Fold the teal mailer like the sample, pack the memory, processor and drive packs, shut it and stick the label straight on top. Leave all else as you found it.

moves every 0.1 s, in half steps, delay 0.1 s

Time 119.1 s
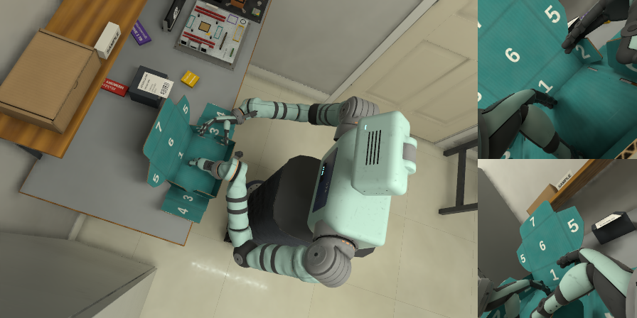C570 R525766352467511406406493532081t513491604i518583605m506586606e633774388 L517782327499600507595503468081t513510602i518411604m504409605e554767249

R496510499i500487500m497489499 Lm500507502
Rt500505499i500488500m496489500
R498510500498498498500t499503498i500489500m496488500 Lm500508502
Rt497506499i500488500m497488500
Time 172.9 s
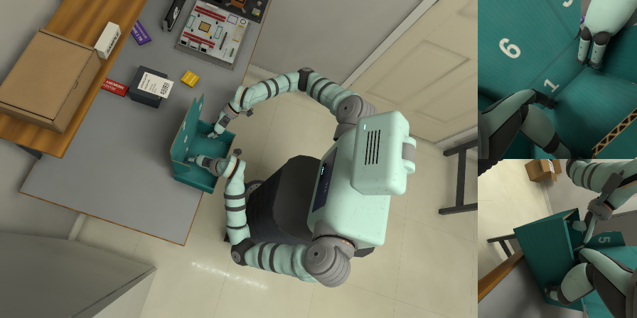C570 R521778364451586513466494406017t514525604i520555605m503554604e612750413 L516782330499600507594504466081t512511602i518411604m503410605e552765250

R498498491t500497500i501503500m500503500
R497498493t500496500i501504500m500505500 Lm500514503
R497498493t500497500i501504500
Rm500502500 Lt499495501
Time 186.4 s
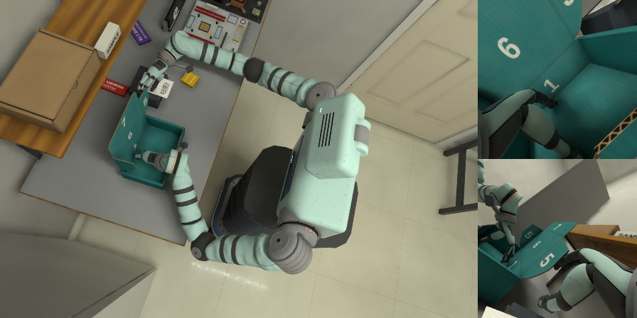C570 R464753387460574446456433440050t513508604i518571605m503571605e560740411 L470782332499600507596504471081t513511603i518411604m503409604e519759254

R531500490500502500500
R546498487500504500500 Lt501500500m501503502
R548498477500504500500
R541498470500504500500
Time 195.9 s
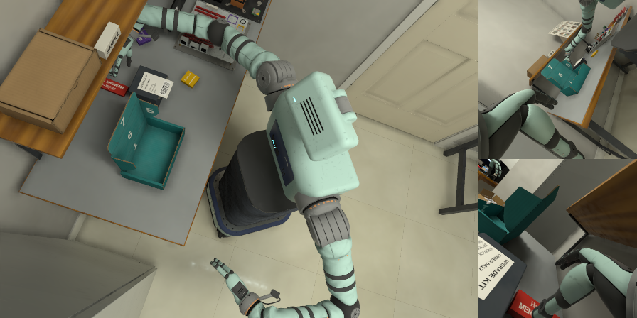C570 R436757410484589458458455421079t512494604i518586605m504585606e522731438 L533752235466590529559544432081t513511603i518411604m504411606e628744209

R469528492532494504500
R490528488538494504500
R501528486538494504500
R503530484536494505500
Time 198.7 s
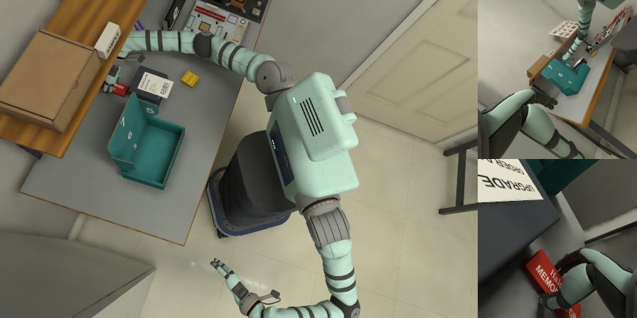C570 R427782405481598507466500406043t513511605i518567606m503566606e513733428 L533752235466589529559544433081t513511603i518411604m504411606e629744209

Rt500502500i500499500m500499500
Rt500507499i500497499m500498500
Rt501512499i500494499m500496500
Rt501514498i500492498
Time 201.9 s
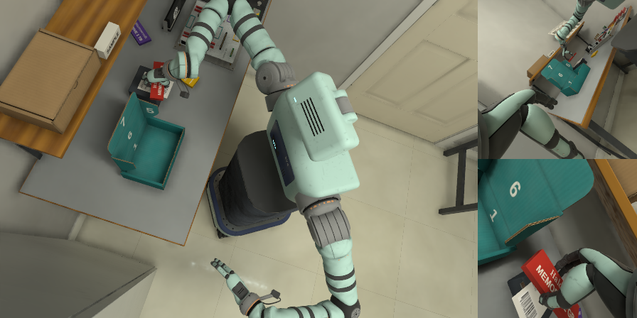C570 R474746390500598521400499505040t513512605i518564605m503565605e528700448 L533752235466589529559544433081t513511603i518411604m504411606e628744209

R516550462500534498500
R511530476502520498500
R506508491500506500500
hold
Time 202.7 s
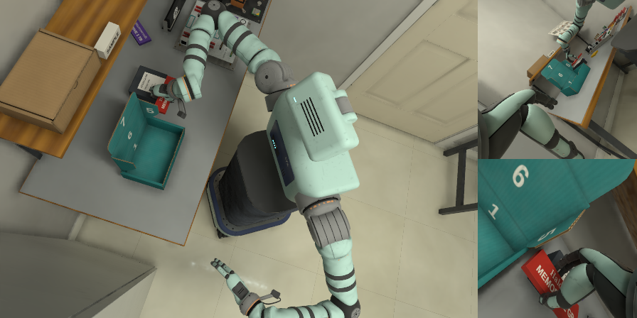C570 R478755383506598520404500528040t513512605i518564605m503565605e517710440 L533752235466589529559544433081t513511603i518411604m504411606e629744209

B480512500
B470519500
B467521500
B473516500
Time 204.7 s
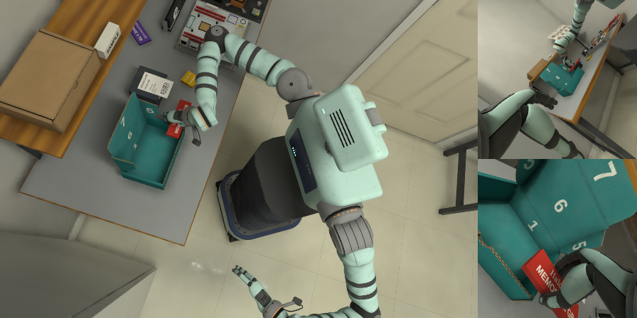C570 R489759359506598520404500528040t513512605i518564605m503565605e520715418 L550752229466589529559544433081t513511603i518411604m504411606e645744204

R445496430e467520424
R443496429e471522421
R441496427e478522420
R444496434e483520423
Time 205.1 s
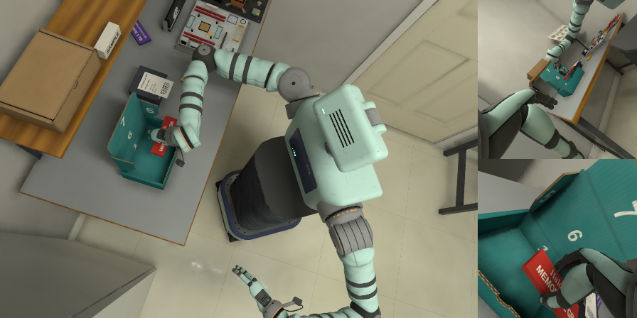C570 R475759340507598520404501528040t513512605i518564605m503565605e510719395 L550752229466589529559544433081t513511603i518411604m504411606e645744204

R467496461e493514454
hold
hold
hold
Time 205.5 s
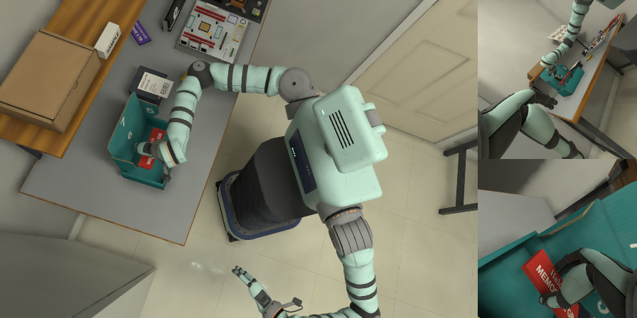C570 R469759332506598520404501528040t513512605i518564605m503565605e509720389 L550752229466589529559544433081t513511603i518411604m504411606e646744204

R502496502500500502500
hold
R502510500
R502534500
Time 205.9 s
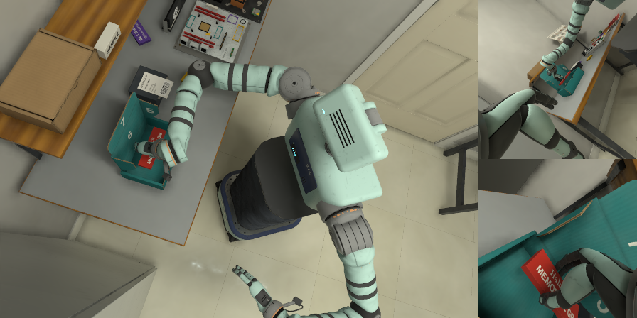C570 R469759332505598520404500528040t513512605i518564605m503565605e509721390 L550752229466589529559544433081t513511603i518411604m504411606e646744204

R502548500
R502552502
R502554502
R502552502
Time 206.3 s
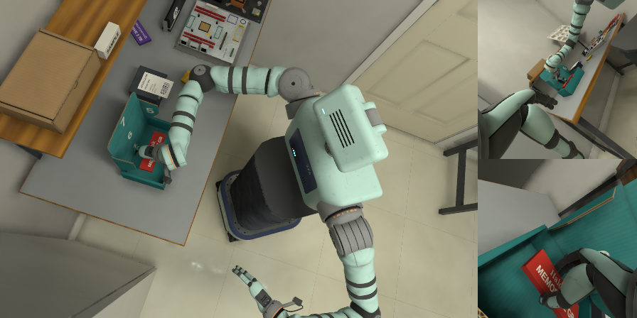C570 R469769332506598520404500528040t513512605i518564605m503565605e511727389 L550752229466589529559544433081t513511603i518411604m504411606e646744204

R504542503
R504526501
R502514500
R502510502
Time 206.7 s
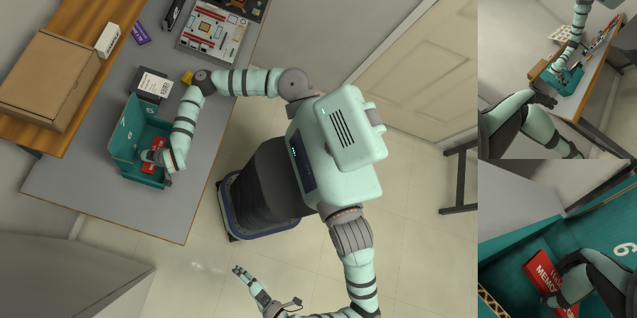C570 R469779332505598520404500528040t513512605i518564605m503565605e513732388 L550752229466589529559544433081t513511603i518411604m504411606e646744204

R501506504
R502502502
hold
hold
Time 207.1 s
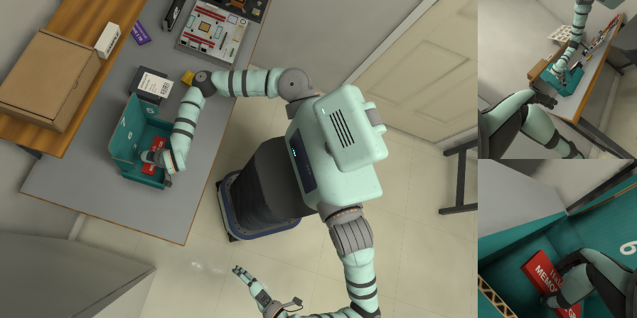C570 R469781332505598520404500528040t513512605i518564605m503565605e513733388 L550752229466589529559544433081t513511603i518411604m504411606e646744204

Rt500510499i499494499m501496499
Rt500503500i500498500m500499500
Rt500499500i500501500m500501500
Rt500499500i500501500m500502500
Rt500498500i500502500m500502500
Rt500498500i500502500m500503500
Rt500495500i500507500m500505500
Rt500491500i500511500m500510500
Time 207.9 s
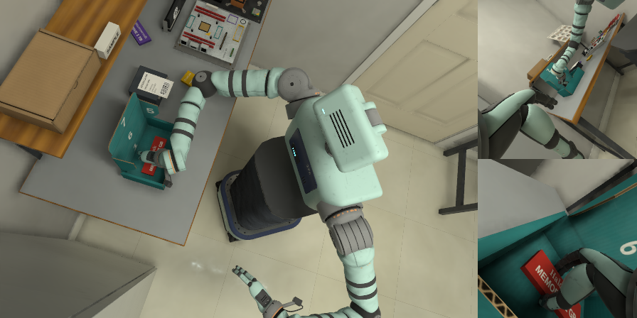C570 R469781332505598520404500528048t513508605i518568606m504569605e513733388 L550752229466589529559544433081t513511603i518411604m504411606e645744204

Rt500487500i500515500m500514500
Rt500485498i500513500m500517500
Ri500509499
Ri500506499
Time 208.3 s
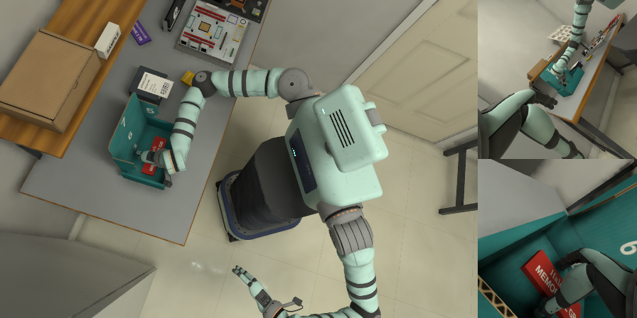C570 R469781332505598520404500528078t513494604i518584606m503585606e513733388 L550752229466589529559544433081t513511603i518411604m504411606e645744204

hold
Rt500499500
hold
hold
hold
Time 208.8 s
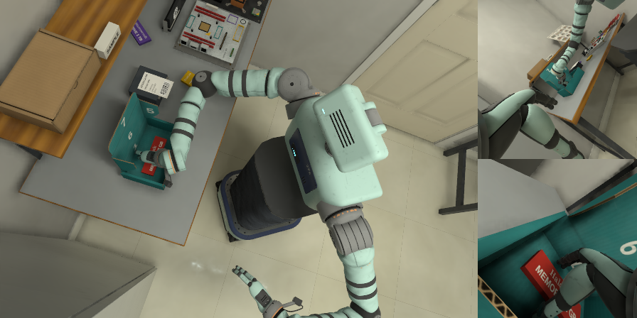C570 R469781332505598520404500528081t513490603i518587605m503588605e513733388 L550752229466589529559544433081t513511603i518411604m504411606e646744204

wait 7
R502494502
R502474502
R502450502
R502428502
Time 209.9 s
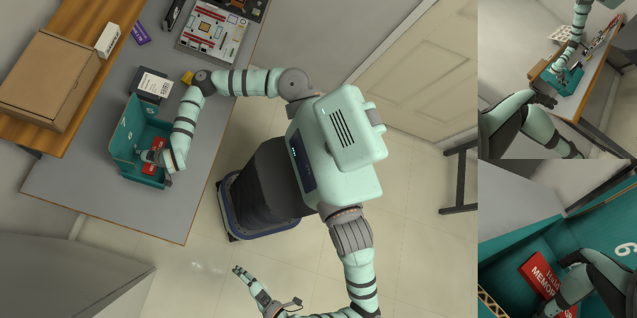C570 R469777332505598520404500528081t513490603i518587605m503588605e513732388 L550752229466589529559544433081t513511603i518411604m504411606e646744204

R505414505
R524422523498502500500
R544440546498506500500
R561464563496506501500e504440568
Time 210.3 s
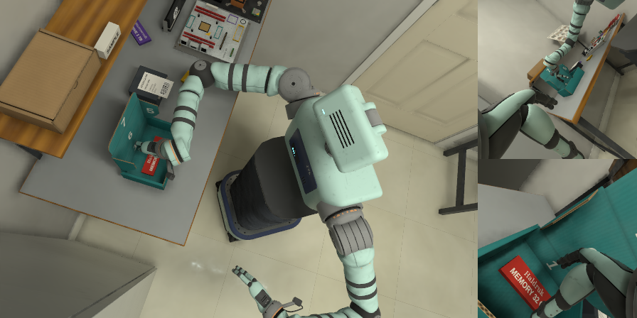C570 R472761335505598519404499529081t513490603i518587605m503589605e511723392 L550752229466589529559544433081t513511603i518411604m504411606e645744204

R571486574496508501500e516444581
R576494579496508499500e529470579
R573498580496508501500e537482579
R560506586496508501500e548488585
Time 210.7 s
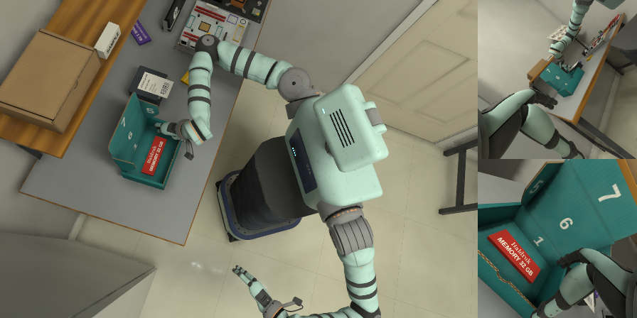C570 R488758351504599515406499534081t513490603i518587605m503589605e514713409 L550752229466589529559544433081t513511603i518411604m504411606e646744204

R546512593494510499500e562494588
R535520599494510501500
R528526602496508501500
R524526603496508501500
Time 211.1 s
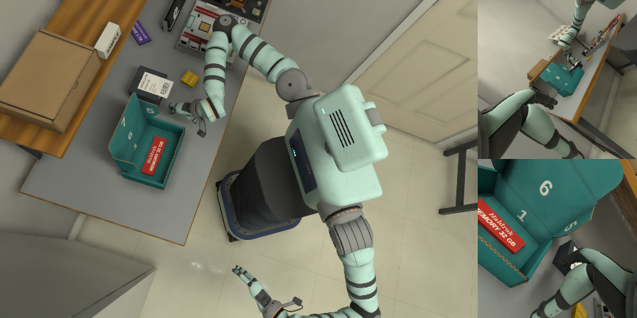C570 R497763374503600509409499540081t513490603i518587605m503589605e533710434 L550752229466589529559544433081t513511603i518411604m504411606e645744204

R522524600495510503500
R520522602495510503500
R516522601493508503500
R508520602493508503500
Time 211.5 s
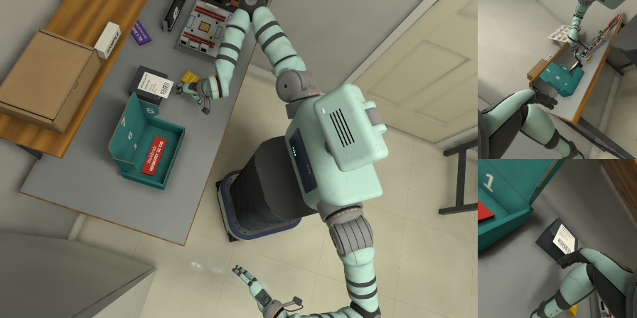C570 R501768397501600505411499546081t513490603i518587605m503589605e552694445 L550752229466589529559544433081t513511603i518411604m504411606e645744204

R500516602494508501500
R493514603494508501500
R493512595495508503500
R496508558
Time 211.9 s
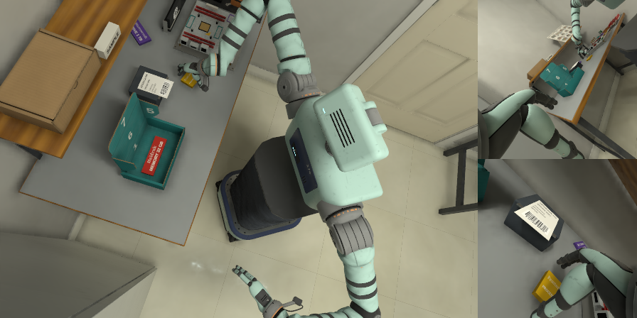C570 R500772417501600501414500551081t513490603i518587605m503589605e560681445 L550752229466589529559544433081t513511603i518411604m504411606e645744204

R500500518
hold
hold
R502498498
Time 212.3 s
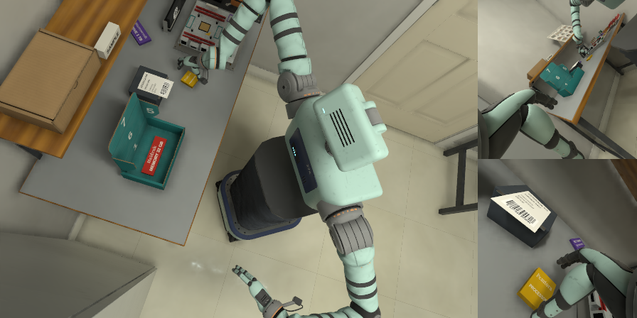C570 R500773422500600501415500552081t513490603i518587605m503589605e561677444 L550752229466589529559544433081t513511603i518411604m504411606e645744204

hold
R502506500t500509501i500495500m500495500
R502518500i500495500
R502526498498498500500t500508501i500497500m500495500
R502528498t500505500i500501499m500495500
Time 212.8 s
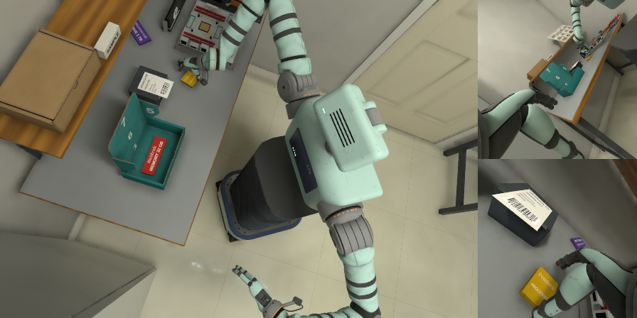C570 R500775422500600500415500552074t513497604i518582607m503585605e560680445 L550752229466589529559544433081t513511603i518411604m504411606e645744204

R504524501500498500500t500505500i500503498m500495500
R504520501t500505500i500504498m500495500
R502512498t500505500i500508498m500495500
Rt500505500m500495500
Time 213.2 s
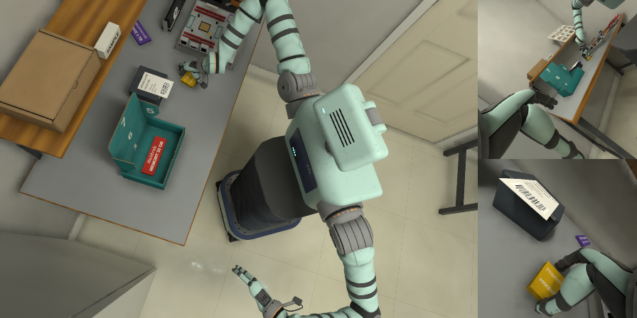C570 R500781422500600500414500551064t513503604i518579607m504579605e559685446 L550752229466589529559544433081t513511603i518411604m504411606e645744204

R502498500t500505500m500495500
Rt500505500m500495500
Rt500504500m500495500
Rt500501500i500499500m500499500
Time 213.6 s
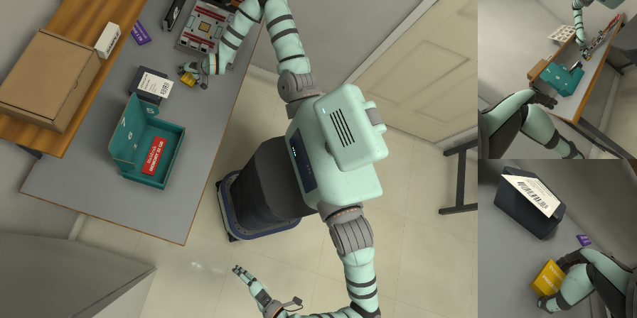C570 R500782422500600500414500551060t513508605i518587605m504574605e559686446 L550752229466589529559544433081t513511603i518411604m504411606e645744204

Rt500506500i500496501m500498500
Rt500511499i500493502m500497499
Rt500512499i500493502m500496499
Rt500511499i500494501m500493499
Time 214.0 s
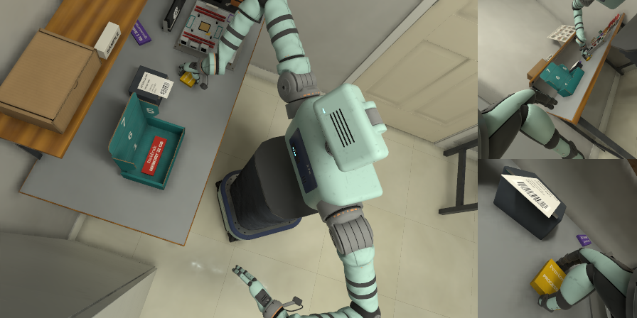C570 R500782422500600500414500551055t513510604i518582606m503575605e559686446 L550752229466589529559544433081t513511603i518411604m504411606e645744204

hold
Ri500497500m500490499
Rt499509499
R502488498t499510499
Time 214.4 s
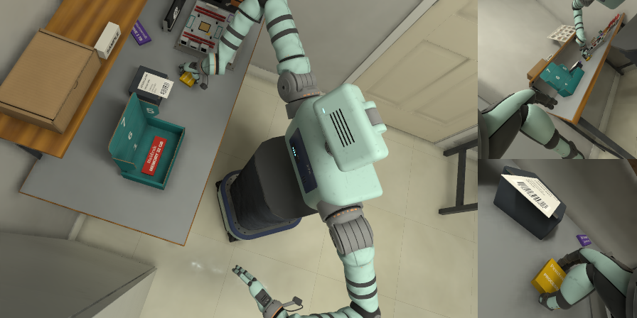C570 R500782422500600500414500551052t514512604i518577607m503575605e559686446 L550752229466589529559544433081t513511603i518411604m504411606e645744204

R502470498
R504456480
R506452448
R503456423
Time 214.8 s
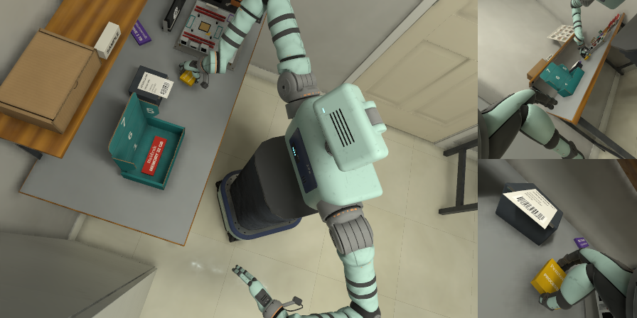C570 R501775418500600500414500551052t513511604i518577607m503575605e560681445 L550752229466589529559544433081t513511603i518411604m504411606e645744204

R496462409500498500500
R493470405500496500500
R489472404500496500500
R487472405500496500500e435578479
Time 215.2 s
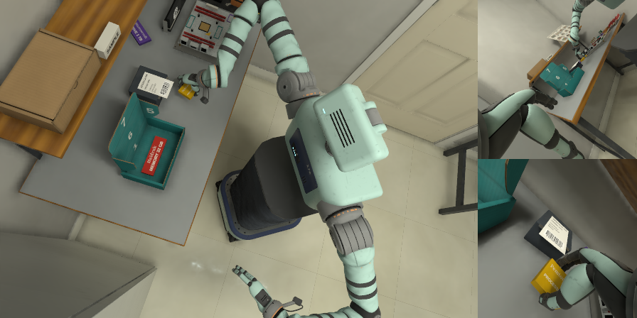C570 R500768398500600500413500549052t513511604i518577607m503575605e555690446 L550752229466589529559544433081t513511603i518411604m504411606e645744204

R485472405500496502500
R485472403500496502500
R487470403500494500500
R487470405
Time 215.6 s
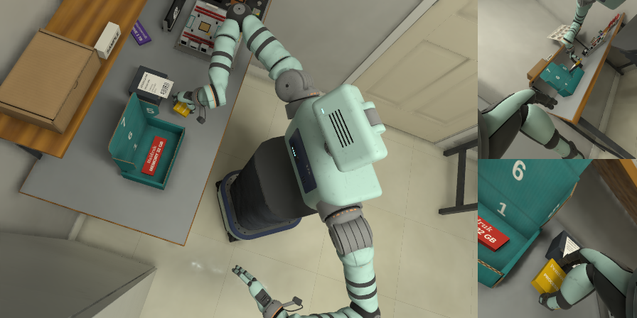C570 R496761373500600500411500546052t513511604i518577607m503575605e534710435 L550752229466590529559544433081t513511603i518411604m504411606e645744204

R487472405500496500500
R474478415500492500500
R453486431500486502500
R432496455498482502500
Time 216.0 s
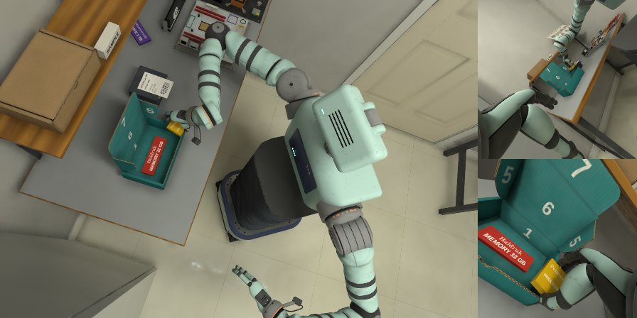C570 R490757356500600501409500542052t513511604i518577607m503575605e522713422 L550752229466589529559544433081t513511603i518411604m504411606e645744204

R414508482498476500500t498510499m501490499
R427512499500480502500
R466506505499490504500
R493498507
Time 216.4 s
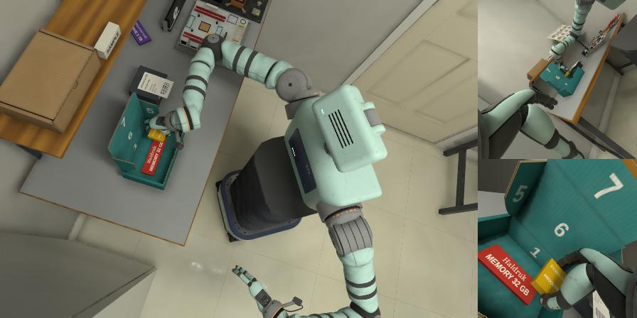C570 R475759351501600500404501529052t512511604i518577607m503575605e519720416 L550752229466589529559544433081t513511603i518411604m504411606e645744204

hold
hold
hold
hold
R504500503
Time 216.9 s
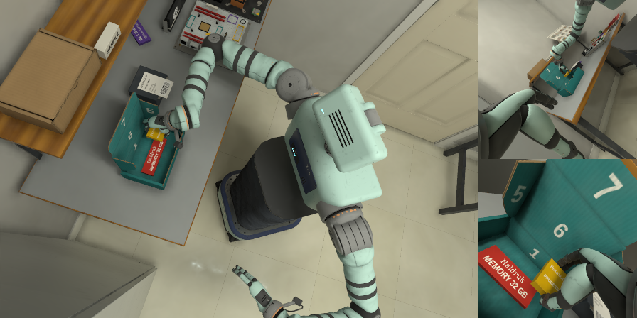C570 R475759351500600500404500528052t512511604i518577607m503575605e520721416 L550752229466589529559544433081t513511603i518411604m504411606e645744204

R504498503
hold
hold
hold
R502526502
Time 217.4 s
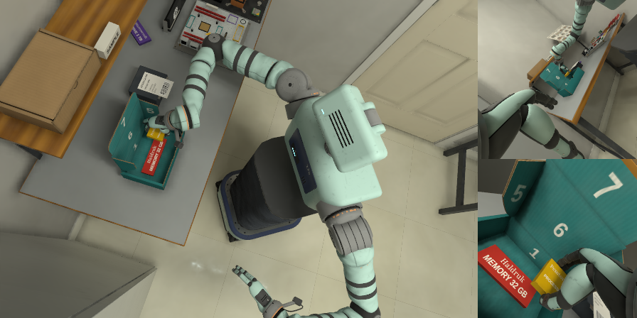C570 R475759352500600500404500528052t512511604i518577607m503575605e520721417 L550752229466589529559544433081t513511603i518411604m504411606e645744204

R502554502t500511499i499500500
R502560500
R502558500
R502544502t500510499i500498500m501491499
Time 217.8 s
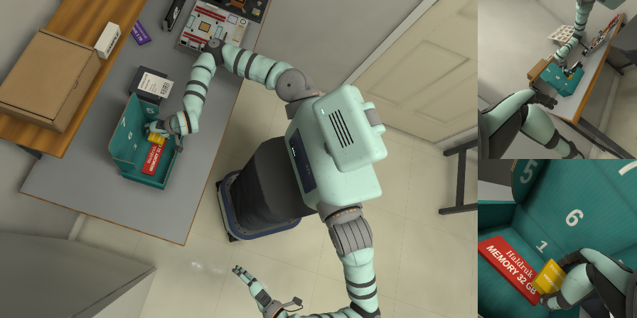C570 R475771352500600500404500528052t512511605i517577607m503575605e522726416 L550752229466589529559544433081t513511603i518411604m504411606e645744204

R504528503
R504518501
R502512500
R502506500
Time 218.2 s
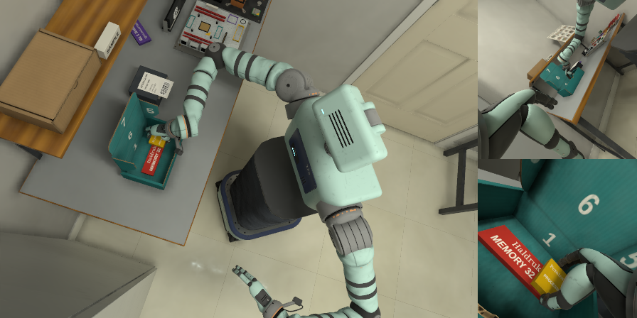C570 R475777352500600500404500528052t512511605i517576607m504575605e523731416 L550752229466589529559544433081t513511603i518411604m504411606e645744204

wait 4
Rt501510499m500490499
hold
R502496500
hold
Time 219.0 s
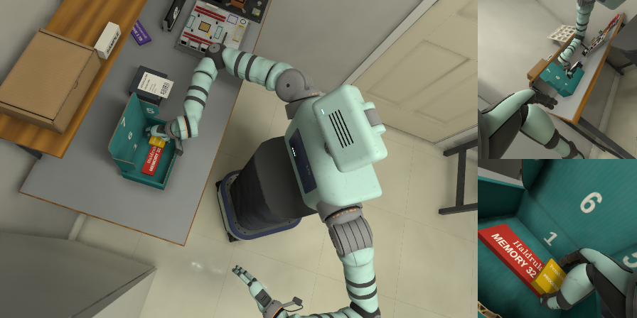C570 R475778352500600500404500528052t513511605i517576607m504575605e523731416 L550752229466589529559544433081t513511603i518411604m504411606e645744204

hold
Rt500508499i500499500m500493499
Rt500503500i500499500m500498500
Rt500499500i500501500m500501500
Rt500499500i500502500m500501500
Rt500498500i500502500m500502500
